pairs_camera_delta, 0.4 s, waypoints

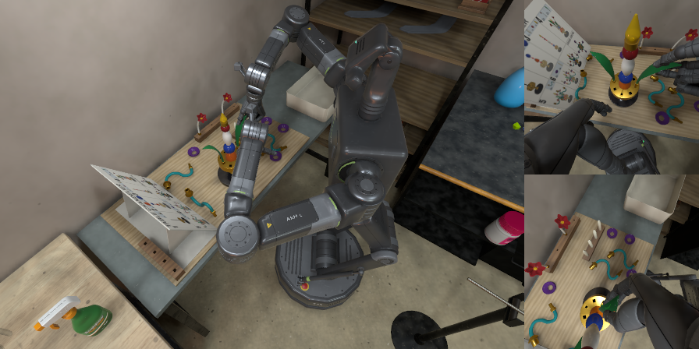R -81 -202 1090, -58 69 43, 53 -9 84, 2, tips 15 38 124, 23 54 125, 6 54 125, -10 43 56, -21 40 52. L -10 -60 1004, 52 22 83, 85 -23 -47, 96, tips 15 12 123, 23 -106 124, 6 -106 125, -10 -40 66, -22 -39 60. Base. Camera 1876, -4 -59 -80

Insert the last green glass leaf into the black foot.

R: position x=+1 y=+5 z=+7 grip=-2 thumb thumb_x=+2 thumb_y=+17 thumb_z=-6 index index_x=-2 index_y=-7 index_z=-3 middle middle_x=-1 middle_y=-8 middle_z=-4 ring ring_x=+0 ring_y=-1 ring_z=+0 little little_x=+1 little_y=+0 little_z=+0 | L: position x=+0 y=+0 z=+0 thumb thumb_x=+0 thumb_y=+0 thumb_z=+0 index index_x=+0 index_y=+0 index_z=+0 ring ring_x=+0 ring_y=+0 ring_z=+0 little little_x=+0 little_y=+0 little_z=+0 | base forward=+0 left=+0 turn_left=+0.0
